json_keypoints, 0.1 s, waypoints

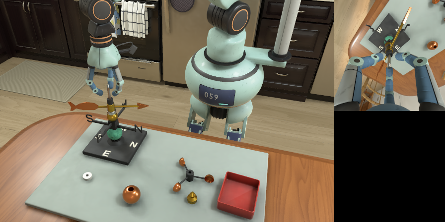R 397 -284 241, 0 0 -100, 97 26 0, 33, tips 0 -24 146, 21 12 147, -22 13 146. Base. Camera 1069 143 720, -76 -27 -59, -33 94 -1
{"arm": {"points": [396.0, -284.0, 361.5, 370.7, -291.0, 241.4, 422.3, -277.3, 241.6], "thumb": [0.0, -24.3, 146.0], "index": [21.2, 12.2, 146.5], "middle": [-21.9, 12.6, 146.1]}, "base": [0.0, 0.0, 0.000]}

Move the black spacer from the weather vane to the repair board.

{"arm": {"points": [395.7, -283.5, 331.3, 375.1, -289.4, 211.2, 417.7, -278.7, 211.4], "thumb": [0.0, -20.4, 146.5], "index": [16.0, 9.6, 146.5], "middle": [-17.9, 10.0, 147.1]}, "base": [0.3, 0.3, 0.000]}
